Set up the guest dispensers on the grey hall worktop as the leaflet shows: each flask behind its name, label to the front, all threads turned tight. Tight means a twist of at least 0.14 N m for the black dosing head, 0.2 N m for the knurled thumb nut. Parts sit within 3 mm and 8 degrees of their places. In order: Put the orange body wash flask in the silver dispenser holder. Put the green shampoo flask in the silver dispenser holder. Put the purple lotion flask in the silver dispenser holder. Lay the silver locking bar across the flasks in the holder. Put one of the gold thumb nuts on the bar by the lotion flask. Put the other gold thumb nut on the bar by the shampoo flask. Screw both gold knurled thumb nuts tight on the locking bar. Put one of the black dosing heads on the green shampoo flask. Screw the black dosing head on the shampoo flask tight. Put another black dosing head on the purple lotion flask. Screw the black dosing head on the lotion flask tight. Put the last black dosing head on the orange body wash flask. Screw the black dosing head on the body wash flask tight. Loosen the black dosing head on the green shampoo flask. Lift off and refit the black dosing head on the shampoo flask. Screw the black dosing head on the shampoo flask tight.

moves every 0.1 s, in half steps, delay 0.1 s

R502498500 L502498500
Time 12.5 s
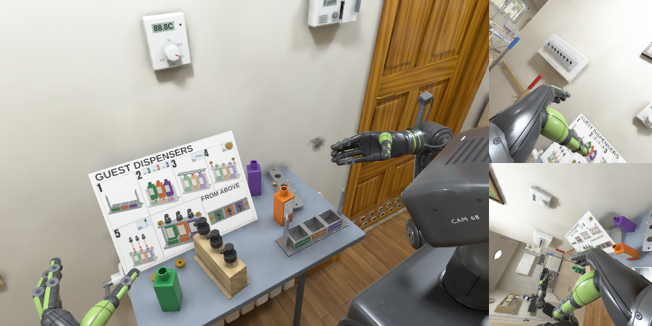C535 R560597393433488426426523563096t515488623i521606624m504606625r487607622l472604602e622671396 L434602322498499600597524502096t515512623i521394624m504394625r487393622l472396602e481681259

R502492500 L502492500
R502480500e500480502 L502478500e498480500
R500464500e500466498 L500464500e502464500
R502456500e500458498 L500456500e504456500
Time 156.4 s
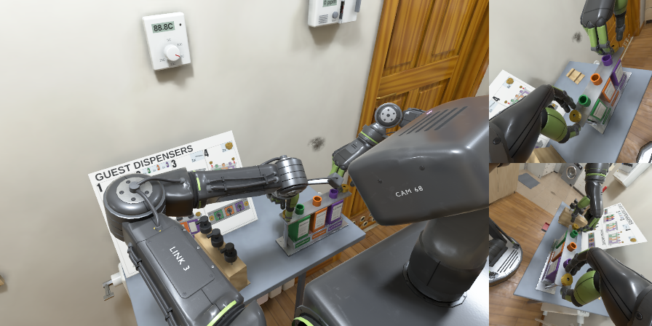C535 R568645421500600500414500449031t515524624i524569625m507570625r490540566l479539560e648601396 L521644396500600500519500402030t515476624i524431626m506430625r490459565l479461559e455583342

R500504498500388500500t500505500i500496500m500495500 L500504498500394502500t500496500i500506499m500504500
R500510498500414500500m500496500 L500506496500418502500
R498510498502450500500i500495500m500495500 L500508496500450500500t500496500i500506500m500504500
R498506496502492498500t500504500i500495500m499500500 L501506494500490500500t500501500m500504500
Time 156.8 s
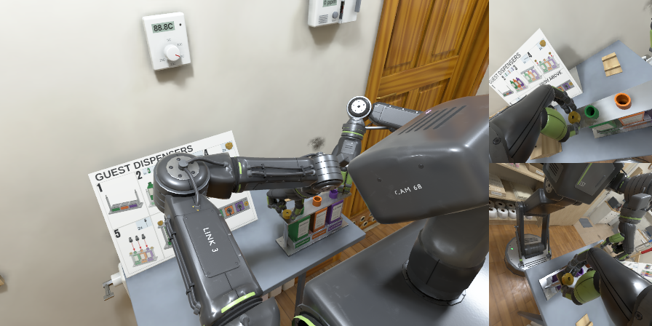C535 R568646422499600500461499408023t515528624i524566625m507566625r490540566l479539560e635602405 L521645397500600500572500430023t515473624i524436625m506434625r490460566l478461559e469583351

R500502496500530498500t500501500i501500500m500499500e521496488 L498502496498528500500t500498500i500499500m500501500e483496490
R500500496500570498500t500506499i499498499m500497499l500500499 L498500496498568500500t501488497i499504498m500504498r500499498l501500499
R500500496500602498500t502515495i499494498m500492497r500500497l501500497 L501500494500596500500t502480494i498508497m500507497r500500497l501500497
R496500498500616500500t503523491i498489496m498487495 L499500494500608500500t502477492i498511497m499509496r500500497e415516446
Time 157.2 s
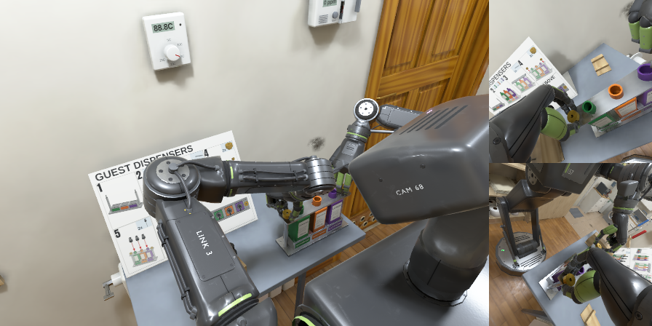C535 R569647420500600500424500435017t515532624i523562624m509566625r490540565l479539559e645602398 L521646396500600500535500406018t516469624i524436625m506436624r490460564l479461558e459583345

R492500503500616500500t503520492i499491497r500500497l501501497 L496500496498610498500t501480493i498512496m499510496r500500497l501500497
R487500513502608500500t502517494i499494498m496487495r500500497l501500497 L496500498498600498500t501482494m500512495r500500497e440510450
R488502521502600498500t500508497m496489495r500500497l500500498 L496500500498588498500t501484494i498514495r500500497l500500498
R492506523502594498500t500504499i500497499m496491495r500500497l500500498 L498500502498582498500i498515495r500500497l500500498
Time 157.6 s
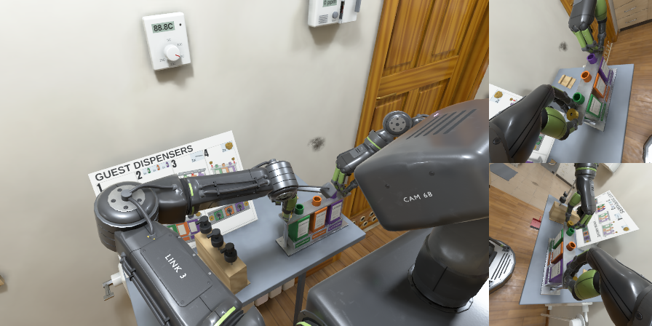C535 R567646418499600499400499506000t519548618i523557623m509562626r490540561l479539555e658603387 L520646396499600501462500407016t516466623i524434625m506434625r490460560l479460555e446586335

R500508520502586496500t498499501i500498500m497492496r500500497l500500498 L498500500498578498500t500485494l500500498
R507506515502582496500t495495503m498492497l500501498 L498498498498576498500i498513496r500499498l500499498
R509508511500582496500t494492504i500500501m499494498r500501498l500501498 L500498498498576500500e499564512
R509508509500588496500t493489505i500500501m499495499 L500498500498580500500i497515495r499499498l500499498e512592525
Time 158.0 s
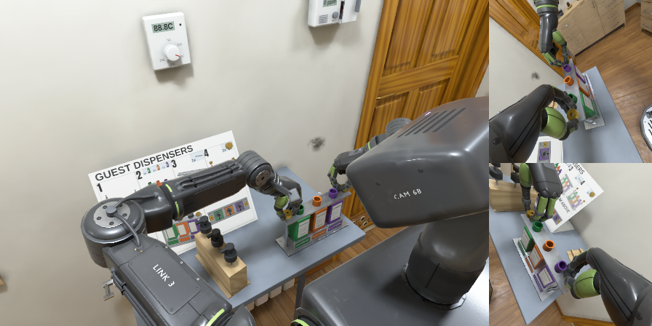C535 R565646420499600499422500562000t523550618i524559625m507562625r490540558l479540552e659603386 L520646397500600500418500443016t516466623i525435625m506435625r491459558l479460553e443596335

R512508505500592496500t493486505m499496499r500502499l500501499e469486533 L498498498500584500500e525586532
R512508503500596496500t492486505i499500500m499497499r499502500l500501501e451484550 L500498496500590500500t498484494m500509496r500499499l500499499
R514510501498604496500t492485506r499501502l500500502e428482564 L503498494498600502500
R512510497498594496500i500501500m500497499r500500502e422484561 L503498494498592502500t496493498i498510498m501502499e564500550
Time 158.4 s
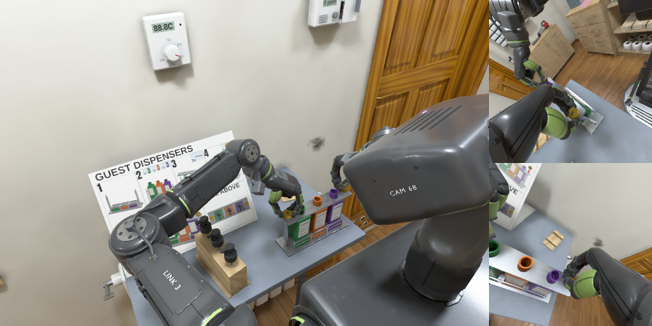C535 R565645421498600499482500598001t525545620i523560625m506564626r490542558l478541553e648599396 L519646398501600501400501505013t521465623i524432626m504442624r490459556l478459551e451608343

R512510497500568496500t491484505i501505500m500500499r500500502l501499504 L503498492498568502500t498501500i500502500m501497500r500501500l500501500
R511510493500540496500t491482503i501508500m500505499r500497504l500500503 L501498488498542504500t501504501i501500500m500493501
Rt491484502i500508500m500506499r500499506l500500503 L501498486498520504500t501506500i501498499m500491501
R503498492500504498500t492491500m500505500 Lm500492501
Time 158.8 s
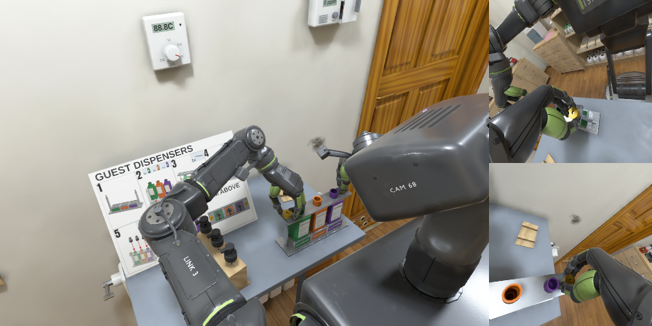C535 R567647422500600500515500599026t517526624i524567625m506568625r490539563l478540557e640598402 L520646398500600500407500537018t519468623i525430626m505440623r490459556l478459551e459608348

Rt497496500r500501503l500500502
Rt500499500 Li500501500m500497500
Li500501500
Rl501499501
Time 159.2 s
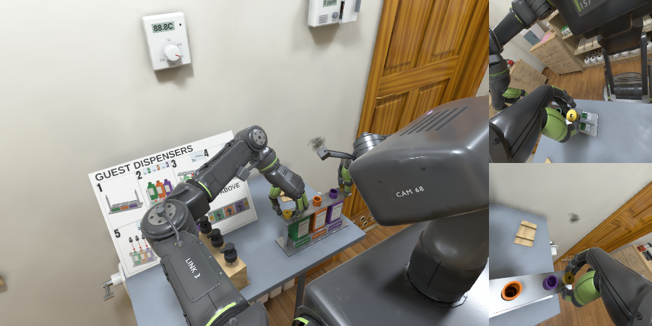C535 R567647421500600500516500599031t515523624i523569625m506570625r490540566l478540558e639598402 L520646397500600500408500538024t519470623i525429626m505433624r490460556l478459551e459608348

R496500502
L500498498
Lm500501500
hold
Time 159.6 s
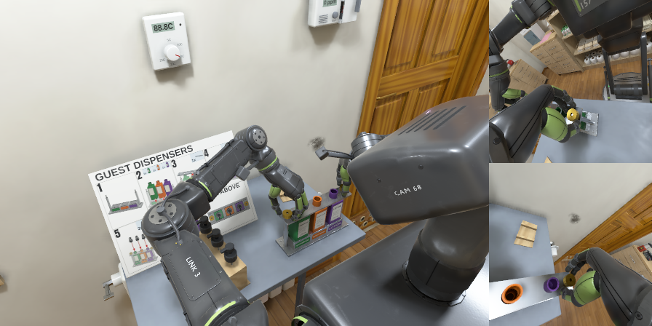C535 R566647422500600500515500599031t515524624i523569625m506570625r490540566l479539559e639598402 L520646397500600500408500538024t519471623i525429626m505433624r490460556l478459551e459608348

Lm500501500
hold
R498494498500488500500 L498494496500488500500m500501500
R498488496500470500500 L498490496500470500500
R501486494502442500500 L498488496502442500500e455488468
R501488494502414502500 L501490494502416500500
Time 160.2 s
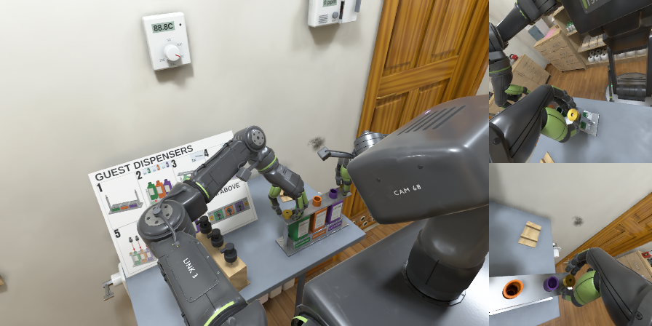C535 R566646422500600499499501600031t515524624i523569625m506570625r490540566l479539559e645599398 L520645397500600500403500523024t519471623i525429626m505433624r490460556l478459551e454606345

R503492494500404502500 L501492494502408500500
R502494496502406502500 L501496494500412498500e458456458
R502496500502410502500 L500498496500414498500
R502498502502412502500 L500498496500416498500t499502501m501499500r500500503l501500502
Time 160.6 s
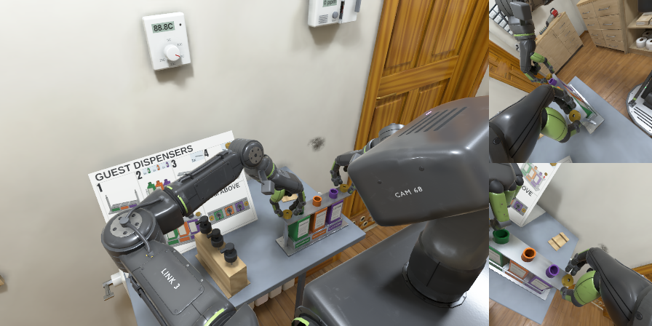C535 R567645421501600500435501576031t515524624i523569625m506570625r490540566l479539559e658602387 L520644397499600500410499457024t519471623i525429626m505434624r490460556l478459551e444598335

R500498500500416502500 L500498496500420498500t498503501i499501500m501498500r500500504l501502503
R500496498500418502500 L498498496500422500500t497504501m501497501r500500507l501501505e506472501
R500498498502416502500 L500498496500420500500r499499504l500501503
R500498500502412502500e473492530 L502498498500416500500r499499503e530484527
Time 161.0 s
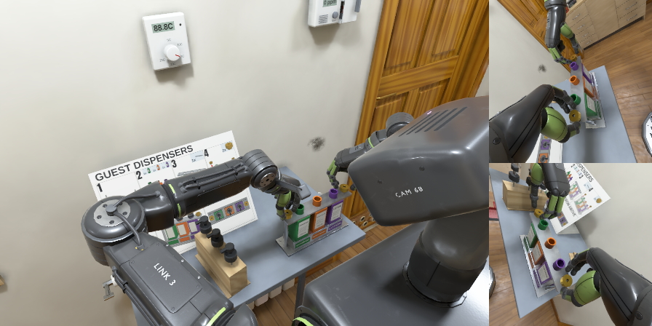C535 R567645421501600500402501522031t515524624i523569625m506570625r490540566l479539559e658603387 L520644396500600500450500413028t517474624i524430626m506432625r490460562l479461555e444590334

R500498500502406500500 L500498500500408500500r500500502l500500502
R500496500502394500500i501501500 L500496500502398500500t499501500r500500502
R500500498500386500500 L500498498502392502500r500500502
R500504498500384500500e416496560 L500502500500390502500l500500502e595484561
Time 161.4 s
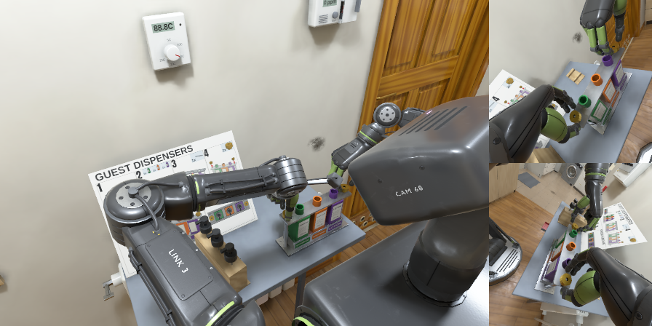C535 R567645422500600500414500449031t515524624i524569625m506570625r490540566l479539559e646602398 L521644397501600500519500402030t516475624i524430626m506431625r490459565l478461558e456586344

R498508498500402500500t500504500i500496500m500496500 L500506500500406502500t500496500i500506500m500505500r500501501
R498510496502430500500m500497501 L500508496500432502500
R501512494502470498500t500504500i500496500m500503501 L501508494t500500501i500506500m500505500
R500508496500510496500t500504500i500501500 L500502496500510500500t500499500i499501500m501500500
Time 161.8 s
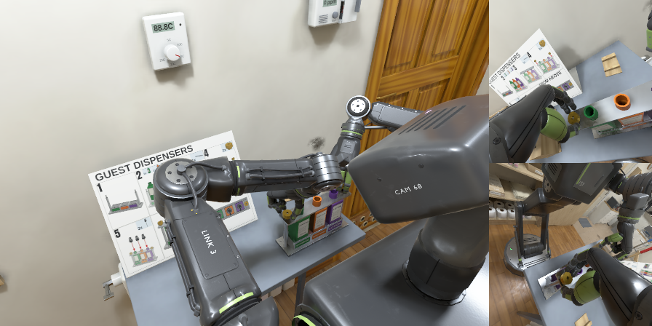C535 R567646422498600499461499408024t515527624i524567625m506564625r490540566l479539559e635602405 L521646397500600500572500430023t515473624i524436626m506435625r490460566l478461559e469586351

R500506496500550496500t500504500i500501500 L498500496498550500500t501491498i499504499m500503499r500499498l501500499e466498481
R498504496502588496500t500499500i499500500m500501501 L496500496498584500500t502479494i498510497m500509496r500500497l501500497
R496504496502612496500t501508498i499494499m499497500r500500499l500500499 L496498496500604500500t502475492i498513496m499512495r500500497e418508448
R492506501500620498500t502517494i499490497m498491497r500500497l500500497 L496498496500610498500t501478492r500500497l501499497
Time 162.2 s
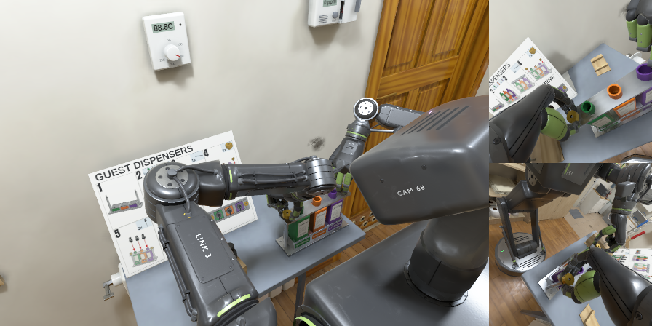C535 R568646421500600499425499434022t515529624i524567625m508566624r490540566l479539559e647602397 L521646397500600500534500406017t517469624i523437625m506436625r490460564l479461557e456587344

R494510503500614498500t502523491i499488496m498489496 L496500498498604498500i498514495m500513495r500500497e433514447
R496510502500600498500t500522492i499492498r500500497l501501498 L496500498498592498500t500480493r500500497l501499498e454504458
R496506500500590498500r500500497l501501498 L496498498500584498500t499480493r500500497l500500498
R496504500500586498500t497521492l501501498 L496498498500580498500l500500498
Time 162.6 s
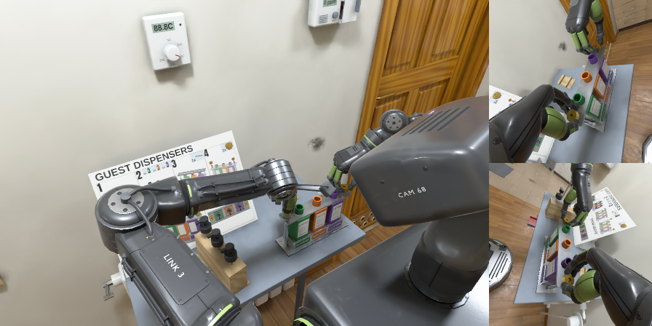C535 R567646421500600499400500508015t519532623i523561624m507564624r490540562l479540556e658603387 L521646397499600500461500408016t517468624i524437625m506437625r490460560l479460555e445590335

R496504502502582500500r500500497l500500498 L496498498498576498500t499481493i498513495r500499497l500500498
R496506502502582500500 L496498498498576498500t499482494i498512496m500512495l500499498e495552506
R498506500500586498500t497522492r500501497l500500498 L496498500500580498500t499483494e506566517
R498506502500588498500e473488528 L496498500500584500500t499484494r500499499l500499499
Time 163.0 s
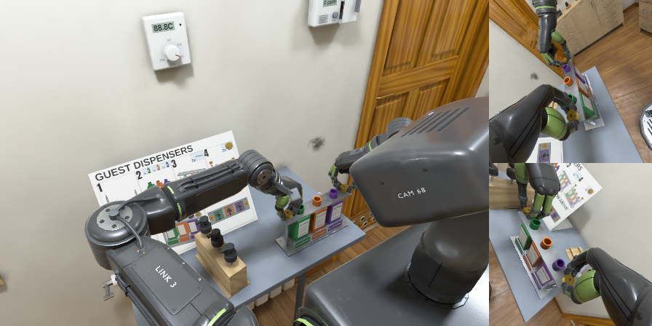C535 R567646421500600499423501564015t518532623i523561624m506564624r490540559l479540554e658602387 L520646397500600500417500444016t517468624i524437625m506437625r490459557l479459552e444600335

R498506502500592498500 L498498498498588500500t496485494m500509496l500499499
R498506502500600498500t497521492r500501498l500501498 L500498496498596500500t493487495i498515495m501506497r499499499
R500506502502600500500 L501500494498596500500i497518494m501503498r499499499
R500504500502578500500e429488550 L501500492496578502500t493488496i498517495m501501499r500499499
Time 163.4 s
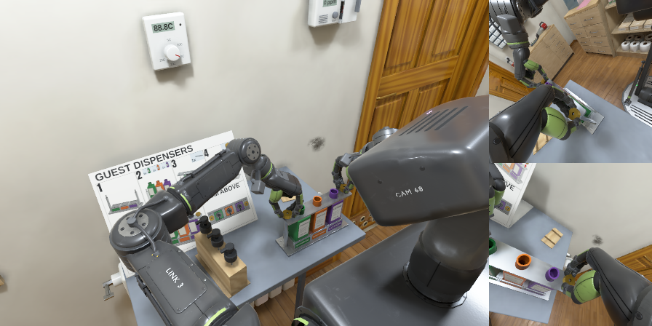C535 R566646421500600499483501599015t516531623i523560624m506564623r490542557l478541551e645599398 L520646398501600502400501506012t516465622i524432626m505444624r490458556l478458551e453607344

R500504498502550498500m500491498r499501499 L501498488496552504500t498491497i498515496m501498500
R502504498502526498500 L499498488498528504500
Lt499492498m501497501
Lt499493498
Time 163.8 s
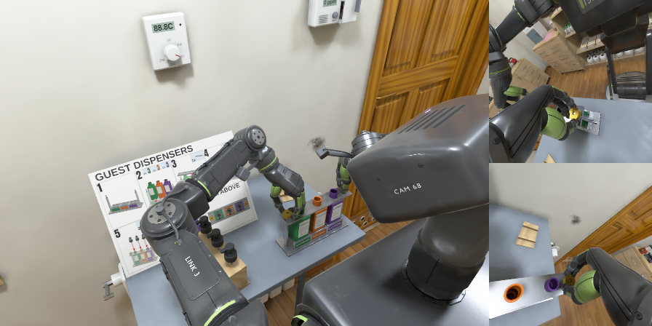C535 R566646422500600500515500599016t515531623i523559624m507564624r490542556l478542551e638598403 L521646398501600501407501537012t514465622i525433626m505444623r490457556l478458551e459607348

Lt500494498i497516495
R502506498t499516495i499497499m499494498 Lt500496499i498510498
R500508496500500500500t500505499i500499500m500498500 L495500487498500502500t500499500i500503500m500499500
R501508494500494500500t500499500i500501500m500501500 L495500487498494502500t500501500i500499500
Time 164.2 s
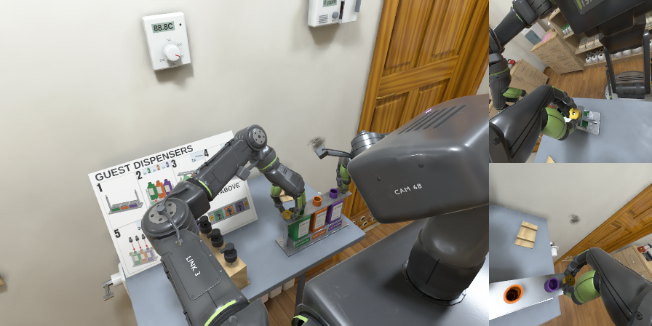C535 R566646422500600500515500599016t515531623i523559624m507564624r490542556l478542551e638598403 L521646398501600501407500537012t513466623i525433627m505444623r490457556l478458551e459607348

R501508494502478500500t500497500i500503500m500503500 L495496487496482502500t500503500i500497499m500496500
R501506494502462502500t500496500i500504500m500504500 L497492488496462502500t500505500i499495499m500493500r500500501
R501500494502454502500 L499490486496430502500t501507501m500488501r500503503l500501501e451486463
R501498492502452502500m500501500 L501490486498406500500t501506501i499499499m501488500r500502506l501502505e438474450
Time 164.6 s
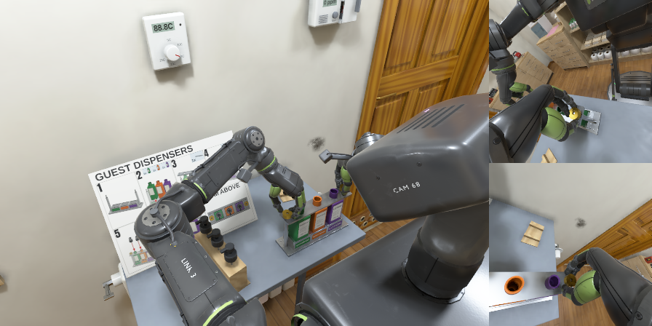C535 R566647422500600500495501600022t516528623i523563624m507567624r490542556l478542551e645599398 L520645398500600501401500517021t513470623i525428626m505439624r490458556l478458551e452606343

R501498494502454502500t499498500 L503494490498404500500t501504501i499502500m501489501r500501504l500502504e450464453
R500498498502458502500e535506471 L502498496498410500500t501503501i500503500m502492501r500500506l501502504e466448461
R502498500500464500500 L502500498498414500500m501495501r500500504l500501505
R500498500500466500500m501499500 L500500498500420500500
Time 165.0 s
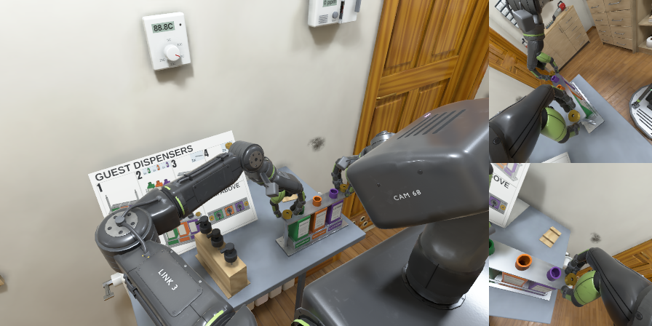C535 R566647421500600500463500593026t515526623i523564624m507568624r490542556l478542551e653601392 L520644396499600500414499449032t514475624i524430626m507428624r490460563l479461556e443595335

R500498498500468502500 L500502496500422500500m500502501r500500502l500500502
R500496496502468502500 L500496496500420500500m499504500e511478507
R500498498502466500500i500501500r500500501 L502496496502416500500m499504500
R498498498500464500500i500503501m499501501r500497503l500499501 L500498498502410500500m500503500
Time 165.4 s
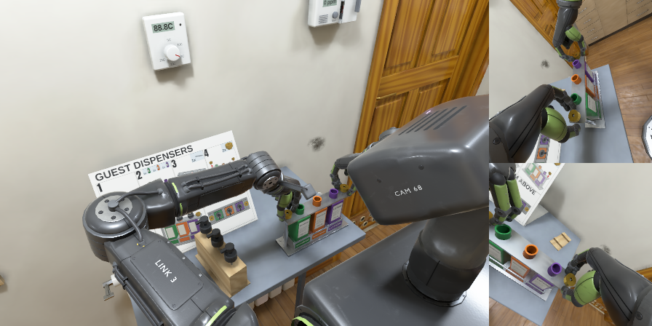C535 R567647421500600500440500580025t515526623i523564624m508567624r490542556l478542551e657602387 L521644396500600499458499409031t515476625i524431626m506428625r490460566l478461559e446589335

R500496498500464502500t500499501i500504501m499502501r500498506l500498505 L500498500500402500500
R500498498500462502500l500499504 L500498500500396502500m500501500
R500498498502462500500 L500496500500392502500e585476556
R500498498502462500500r500500502l501500502 L500498500502390502500
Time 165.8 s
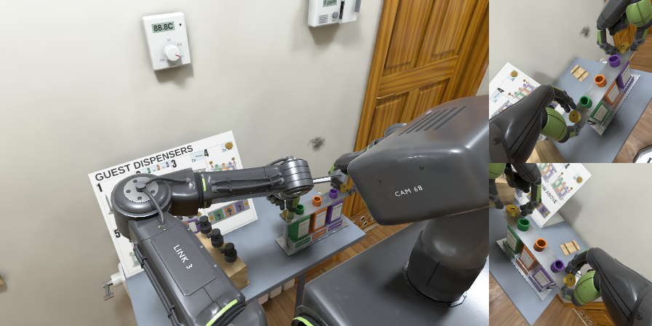C535 R567647421500600500420500560029t515525624i523568625m507569625r490540561l478540555e659603385 L521644397501600500530499405031t515476625i524431626m506430625r490460566l479461559e460584346

R500498498500464500500r500500502 L500502500500390502500
R500498498500466500500t500505500i501496500m500495500r500500504l501499504 L500506498500402502500t500494500i500506500m500505500
R498498498502466500500 L500508498498428502500
R498498498502470500500i500496500m500495500 L500506496498456502500t500494500i500506500m500505500
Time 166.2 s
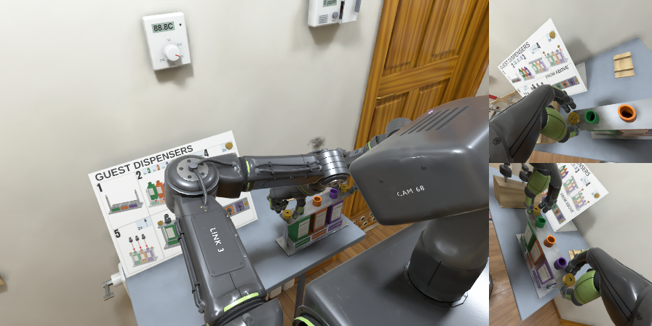C535 R567647421500600500407500537024t515527624i524566625m507567625r490540565l479539558e659603385 L521646397500600501587500451025t515474625i524434626m506433626r490460566l479461559e475587354

Rt499499500i500496500m500495500 L498502496t501500500i500506500m500505500
R498498496500502500500t499499500i500496500m499500500 L496502496500504500500i500506500m500503500
R498500496500518500500i500495500m500501500 L498500496500526500500i499507499m500500499
R498500496500536500500i500495500 L500500496500552500500t501487497i499504498m500504498r500500499
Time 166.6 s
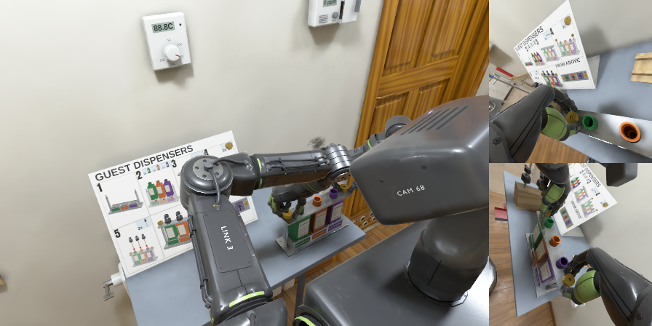C535 R567647421500600500405500530021t515527625i524562625m506564625r490540566l479539559e659603385 L521646397500600500591500459021t515474625i524440626m506437626r490460566l479461559e475587354

R500500496498560500500t501511498i499497499m500495499r500500499 L501500494498580500500t501475492i498508496m500508496r500500497l501499498e442480471
R499500494498578500500t503522494i498492497m499489496r500500497l500500498 L499500492498598500500t502468488i497512495m499513495
R496500496500586498500t505531488i497487494m499485493l501500497e480490522 L497498494500598498500t501469488i497514495m499514494r500500497l501499497
R496502498500588498500t505528489i497485494r500500497 L494498495500592498500i497515494r500500497
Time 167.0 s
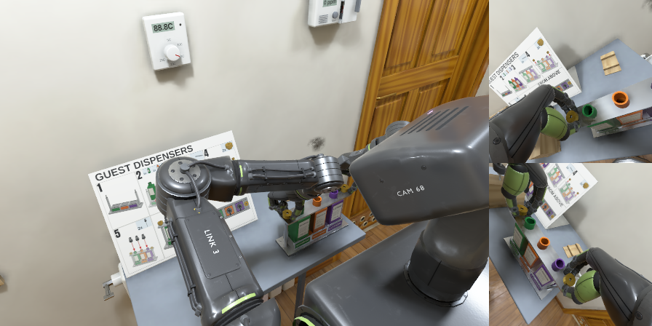C535 R567647421500600500429500571017t514530624i524561625m506563625r490540564l479539558e657602387 L522647397500600500551500414016t517469624i524439625m506437625r490460563l479460557e461585347

R496500498500596498500t506528489i497485494m500484493r500500497l501501497 L494498495500586500500t500472489l500500498e432508453
R496500498498602498500 L494498495500582500500r500500497l500500498
R496500498500588498500r500500497l500500498e420480561 L494498495500566498500
R498500498500566498500r500501497l500500498 L494498495500546498500t499472488r500500497l500499498
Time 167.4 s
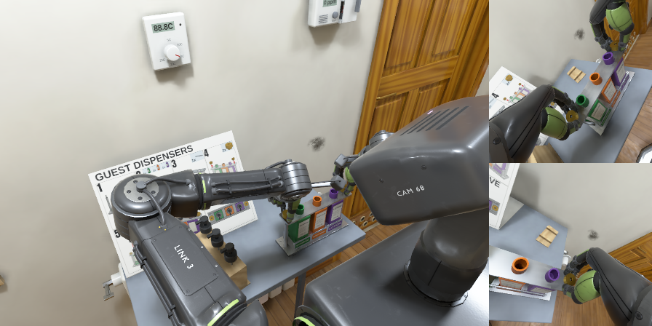C535 R566647421499600500493500600016t515531624i524559625m507563625r490540561l479540555e643599400 L521646397500600500490500401016t517469624i524439625m505438625r491460560l479460554e449588338

R500500496500538498500 L494498495500526500500
R501500494500516498500i497488495r500501497l500501498 L496498498500510500500
L496498498t497473489i497516494r499499499l500499498
hold
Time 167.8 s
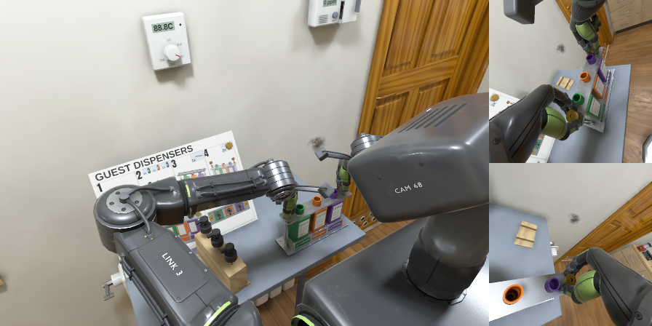C535 R566647422500600501517499599015t516531624i524559625m507563625r490541557l479540552e638598403 L521646397500600500473500404015t517469624i524439625m505438625r491460558l479459553e447589337

R498498496500500500500t503527489m498483493r500501499l500501499
Lt497472489r500499499
hold
hold
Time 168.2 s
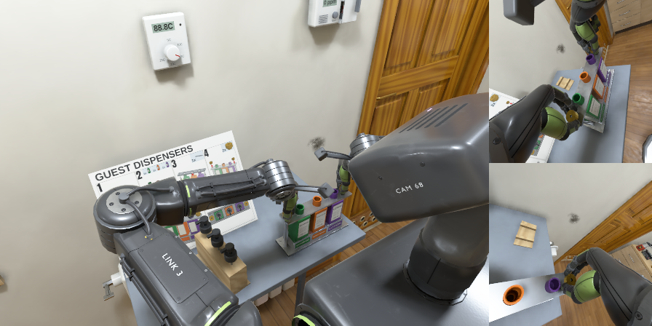C535 R566647422500600501517499599014t517532624i523559625m505563625r490542556l478541551e638598403 L521646397500600500473500404015t516469624i524439625m505437625r490459556l478458551e447589337

Lr500498499
hold
Rt501526489i498487495m501484493r500501499
hold
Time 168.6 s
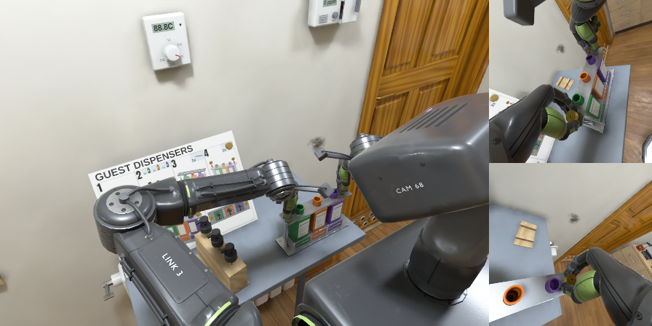C535 R566647422500600501517499599014t517532624i523559625m505563625r490543556l478542551e638598403 L521646397500600500473500404016t516469624i524440625m505437625r490457556l478458551e447589337

Lt497472489
Rt500516495i499492497m500490496 Lt497483494i498509497m500509497
R498498496500498500500t500503499i500499499m500498499 L496498498500496500500t500497499i500502499m500502499
R498498496500488500500t500498500i500502500m499502500 L496498498500492500500t501502500i500498500m500499500
R500500496500472500500t500497500i499503500m499503500 L496498498500482500500t500503500i500496500m500497500
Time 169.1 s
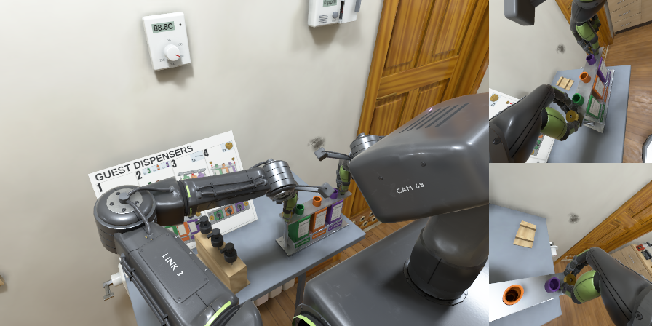C535 R566647422500600501515499599017t517530624i524561625m505564625r490543556l478542551e639598402 L521646397500600500475500403018t516470624i524439625m505436625r490457556l478458551e447589337

R500500496500452500500t499494500i500507500m500506500r500499502l500499501 L498498498500466502500t500506500i500492500m500493500r500501501l500501501
R501500494498424500500t498494500i500508500m501507500r500497503 L498498500500442502500t499506500i499492500m501493500r500501502l501503503
R502500496500406502500t497494501i500508501m501506501r500498506l501498505 L502498500500426500500t499503500m501497500r500502506l500502505e556484541
R504500496502404502500i500506501m502505501r500499504l501499504 L502498500500418500500i499499500r500501504
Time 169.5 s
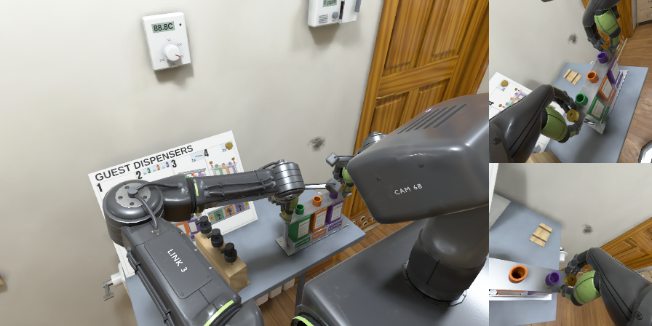C535 R566647421501600499471501596029t516525624i524568625m505569624r490541558l478540552e652601392 L521647397500600500508500400032t515476624i524430626m506429625r490458557l479461553e454587343

R502498498502408502500t499500500i500501500 L500498500500412502500i500501500r500503504l500500502
R498498498500412502500i500498500r500500502l500500502 L498498502500404502500m500501500r500501505l501500502e584494548
R498498500500416502500t500504500i500499500m501501501r500500505l500499504 L498498502500396502500t500497500i500503500m500502500r500500505l501500504
R500498498500432502500t500501500i500498500m500495500 L498496498502410502500t500495500i500506500m500505500
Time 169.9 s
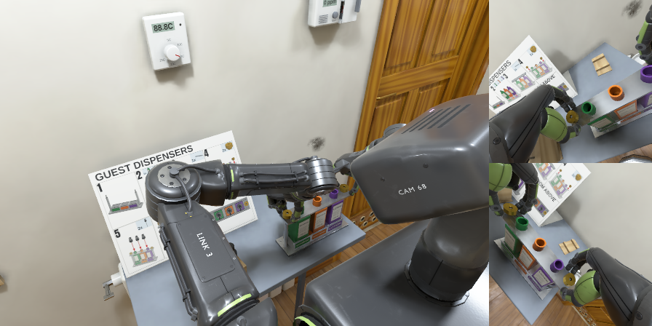C535 R567648421501600500417501556036t515523624i523575626m507573625r490540562l478539556e659602385 L521647397500600500570499428031t515476624i524430626m506430625r490460564l479461557e470586352

R501498494500452502500 L501496494502434502500m500505500
R499498490500472502500i501497499m499494500 L501496494500462500500t500501500i500506500m500505500
Rt499499500i502497499m499494500 Lt500501500i500506500m500505500
R497498486498506500500t500501500i502497499m500499499 L499498494500512500500i500506500m500502500
